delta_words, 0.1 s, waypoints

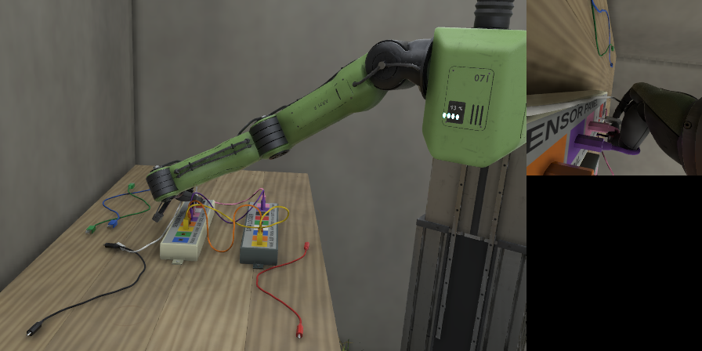R -161 469 1408, 67 49 56, -57 -13 81, 1, tips 15 34 107, 19 56 108, 7 45 62, -10 43 56. Base. Camera 543, 1 27 96, 100 -4 0

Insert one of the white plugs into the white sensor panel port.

R left 1 down 4 away 1 ccw 1 close 1t505520488i504481487m500500500r500501499 B500500500
